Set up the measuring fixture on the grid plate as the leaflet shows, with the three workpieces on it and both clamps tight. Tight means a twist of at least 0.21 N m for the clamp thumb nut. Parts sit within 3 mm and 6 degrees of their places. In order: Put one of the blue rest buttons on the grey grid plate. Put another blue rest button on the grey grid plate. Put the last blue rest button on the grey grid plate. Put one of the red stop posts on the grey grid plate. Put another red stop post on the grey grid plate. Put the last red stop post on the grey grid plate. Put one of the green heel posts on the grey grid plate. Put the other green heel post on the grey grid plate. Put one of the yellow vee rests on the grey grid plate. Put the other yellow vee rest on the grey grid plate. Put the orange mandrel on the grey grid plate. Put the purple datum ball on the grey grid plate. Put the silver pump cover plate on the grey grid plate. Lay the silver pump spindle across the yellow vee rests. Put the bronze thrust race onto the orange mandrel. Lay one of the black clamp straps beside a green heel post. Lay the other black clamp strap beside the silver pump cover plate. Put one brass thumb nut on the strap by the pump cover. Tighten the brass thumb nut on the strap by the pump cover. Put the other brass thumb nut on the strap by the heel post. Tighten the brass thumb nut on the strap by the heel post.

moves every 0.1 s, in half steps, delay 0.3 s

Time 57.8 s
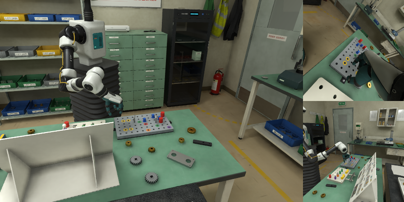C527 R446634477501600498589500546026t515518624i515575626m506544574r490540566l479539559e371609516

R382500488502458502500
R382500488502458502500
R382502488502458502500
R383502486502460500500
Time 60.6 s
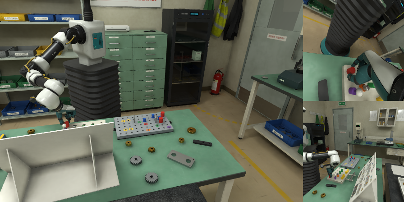C527 R385647470500600500526500597012t515526625i516563626m506544574r490540566l479539559e335588507

Rt501511497i502488496m500500497r500501498l500501498
Rt502517495i503482493r500500497l501500497
R500488502t502518494m500500497r500500497l501501497
R500470502t502519494i503481493m500500497r500500497l501501498
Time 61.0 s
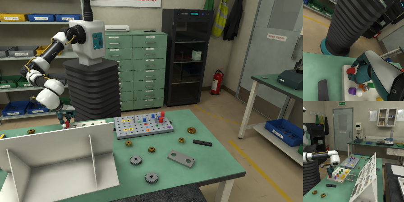C527 R385647470500600500525500597010t515528625i516560626m506544572r490540565l478539558e335588507

R516460502500508500500m500500497r500500497l500500498
R544462505500522500500m500500497r500500497l500500498
R575468509500532500500m500500497r500500497l500500498
R598470511500536500500
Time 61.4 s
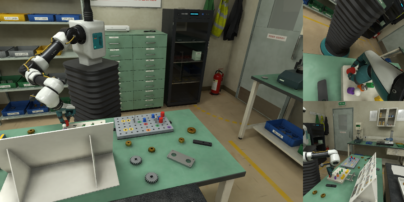C527 R386643470500600500527500596009t515528624i515560626m506544569r490540561l479540555e334586506

R609474512500536500500m500500497r499501498l500501498
R609476512500536500500
R611478513500536498500m500500497r500501498
R612480511500536498500
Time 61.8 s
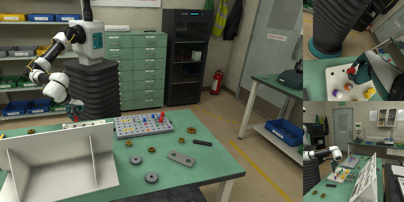C527 R407637472499600500552500586009t515528624i515560626m506544566r490541558l479541552e342591506

R612482511498536500500m500501498r500501499l500501499
R609482512498534500500
R611484513498536500500
R611486513498536500500r500501499
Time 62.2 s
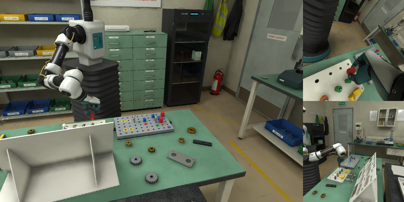C527 R427634473500600501569500572009t515528624i515560626m506545563r490541557l478541551e359601509

R611488513498536500500
R611490513498536500500
R609494512498536500500
R609496512498536500500
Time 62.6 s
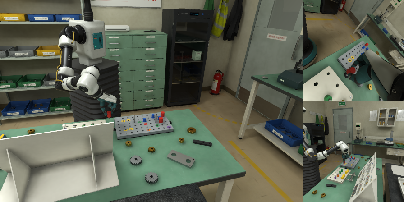C527 R453631475499600501587500550010t515528624i515560626m506545563r490543556l478542551e380606515

R609502512498534498500
R610508510498536498500
R602518509498536500500
R594526510498536500500
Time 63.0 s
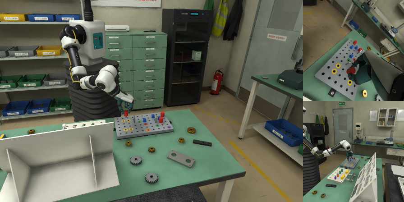C527 R473631477500600501596500529010t515528624i515560626m506545563r490543556l478542551e400606523

R570536508498536500500
R540538506496536499500
R516532504496528499500
R504518503498514500500
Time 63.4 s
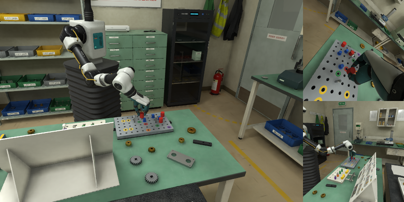C527 R493638479500600501600500501010t515528624i515560626m506545563r490543556l478542551e414602531

hold
hold
R498496502498500500500
hold
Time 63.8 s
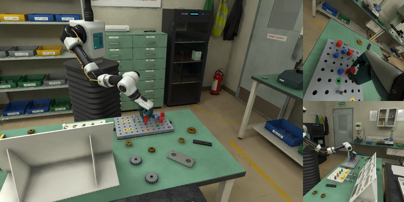C527 R494641479500600501600500492010t515528624i515560626m506545563r490543556l478542551e415603534

hold
hold
hold
R500500502
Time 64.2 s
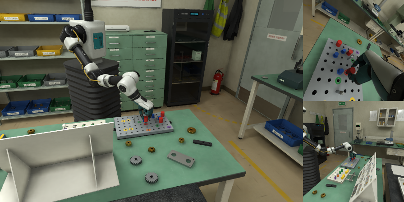C527 R494641479500600500600500492010t515528624i515560626m506545563r490543556l478542551e415604535

R500504502
R500506502
R500506502
R499506504
R499504504
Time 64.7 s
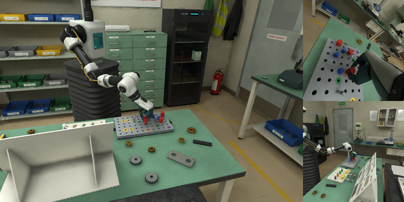C527 R494643479500600500600500492010t515528624i515560626m506545563r490543556l478542551e415604535

R499506504
R500506502
R500506502
R500506502
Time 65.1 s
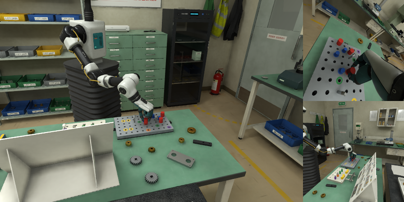C527 R494644479500600500600500492010t515528624i515560626m506545563r490543556l478542551e415604535

R500504502
hold
hold
Rt501509498i502490497
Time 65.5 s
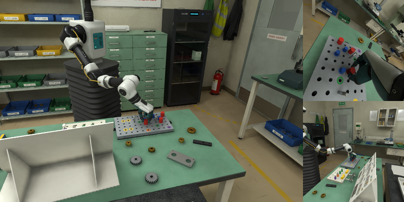C527 R494646479500600500600500492010t515528624i515560626m506545563r490543556l478542551e415604535

R499496504t500499500i500499500
R499494504t500498500i500502500
R498486502t500496500i499504500
R490462500500508500500t500491500i499513499m500500502r500499502l500499501
R478436499500514500500t500493500m500498506r500497503l501497503
R451428493500518500500t500499500i500507500m500499504r500498506l500499504
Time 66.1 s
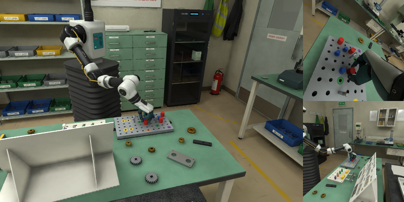C527 R494645479500600500600500492014t515525624i515562626m506545563r490543556l478542551e415604535

R421434484500518500500i500501500m500499507r500499504l500499503
R398456481500518500500m500500506r500500503l500501504
R390478479502518500500m500500505r500500502
R386496479502518502500r500500502
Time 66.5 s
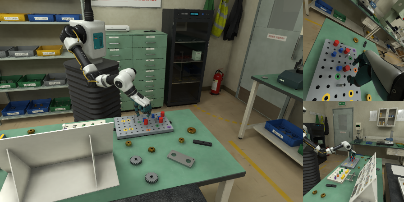C527 R483632476500600500598499479022t515521624i515573626m506544570r490540561l478540555e409608534

R386504479500518502500m500500502r500500502l500500501
R386510479500518500500r500500502
R388512479500518500500r500500502l500499501
R388514479502518500500l501499502
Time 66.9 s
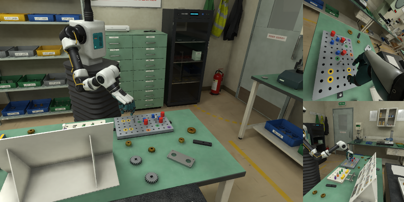C527 R462631472500600500595500468022t515521624i515573625m506544574r490540564l478541558e388616530

R390512479502518500500
R396514480500518500500
R405516484500518500500
R429520489500518500500
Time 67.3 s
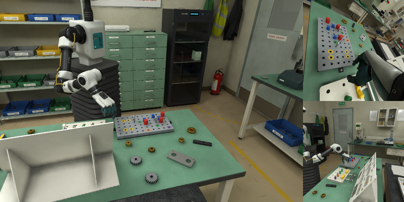C527 R436635467500600500589500454022t515521624i515573625m507543574r490540566l479539560e358614523

R453520493500518500500
R478514497
R496504499500504502500
hold
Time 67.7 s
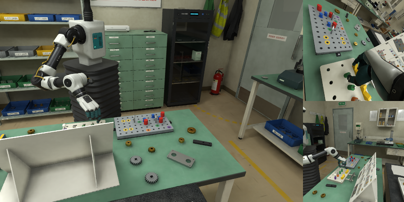C527 R423639465501600500583499445022t515521624i515573625m507543574r490540566l479539560e336604520

hold
R500498502500500500500
hold
hold
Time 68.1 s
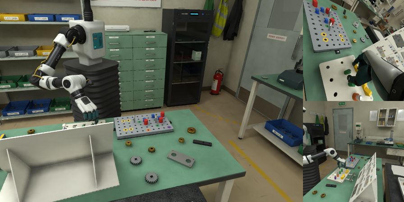C527 R423640464500600500582500443022t515521624i515573625m507543574r490540566l479539560e336604520

R500516502t500505500i500495500
R500536502
R500536502t500505500i500494500
R502520500t500505500i500494500
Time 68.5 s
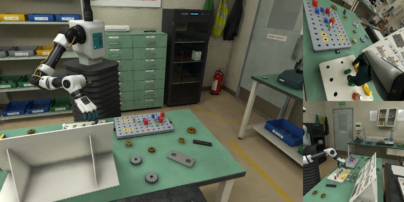C527 R423641464500600500582500443020t515522624i515572625m507543574r490540566l479539560e336605521

R502504500t500504500i501494500
Rt500504500i501494500
Rt500504500i501494500
Rt499505500i500494500
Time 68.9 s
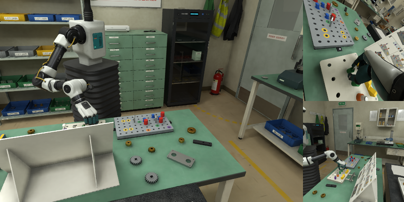C527 R423646464500600500582500443009t515529625i516563626m507544574r490540566l479539560e337608524

Rt500503499i500496499
Rt501510497i502490496m500500497r500501498l500500498
Rt502516494i503484493r500500497
R500488502t502518494i503484494m500500497l501500497
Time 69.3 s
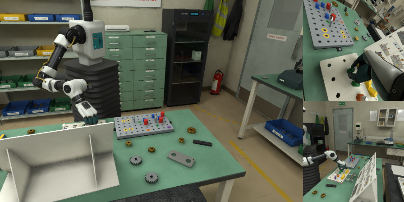C527 R423646464500600500582500443006t515531625i515560626m507544574r490540566l479539560e337608524

R502472502t502518494i502484494m500500497r500500497
R518462505m500500497r500500497l501500498
R545462507m500500497r500500497l500500498
R575470511m500500497r500500497l500500498
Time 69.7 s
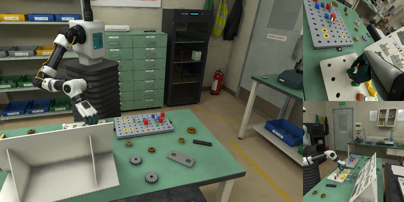C527 R423644464500600500582500443004t515532624i516559625m507544571r491540562l479539557e337607523

R597474513
R609476516m500500497r499501497l500501498
R613478517
R611480517m500500497l500501498
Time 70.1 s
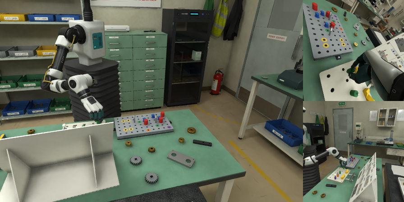C527 R436638466500600500582500443005t515532624i516559625m507544567r491540559l479540554e356615526

R610482519
R610484519m500501498r500502499l500501499
R610486519
R609490516
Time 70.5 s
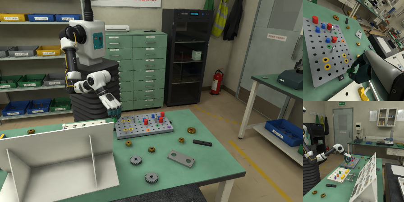C527 R459635469500600500582500443005t515532624i516559625m507544564r490541557l478541552e387618533

R611492517
R611496517
R611498517
R605506516
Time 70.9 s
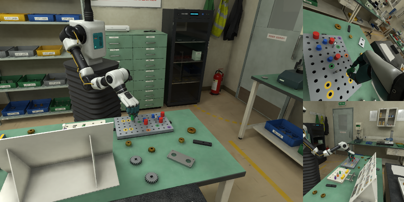C527 R481634471499600500582501443005t515532624i516559625m507545563r490542556l478542551e409610538

R597516515
R575524511
R549530509
R521528505
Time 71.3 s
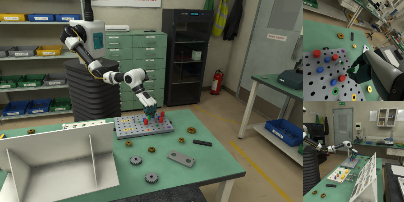C527 R505636475499600500582501443005t515532624i516559625m507545563r490542556l478542551e425598540

hold
R498500500
hold
hold
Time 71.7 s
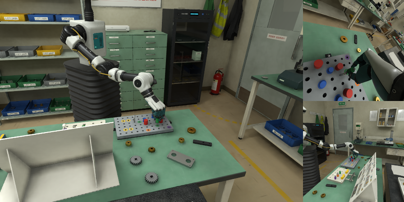C527 R510641475500600500582500443005t515532624i516559625m507545563r490542556l478542551e429592539

hold
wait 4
R500498502
R500502502
R500504502
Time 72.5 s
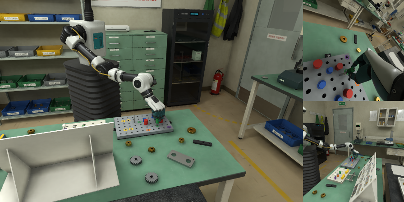C527 R510641475500600500582500443005t515532624i516559625m507545563r490542556l478542551e429592539

R499506504
R499504504t504517494l500500499
R499506504
R500506502
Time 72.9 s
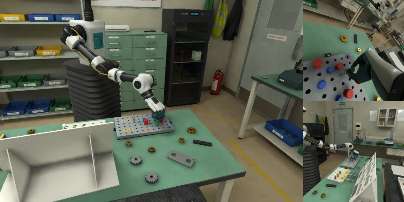C527 R510642475500600500582500443005t515532624i516559625m507545563r490542556l478542551e429592539

R498506502
R498504502
R499506504
R499504504
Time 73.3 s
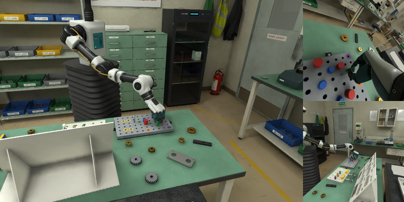C527 R510644475500600500582500443005t516532624i516559625m507545563r490542556l478542551e429592539

Rt501517495
hold
hold
Rt501509498i502492498
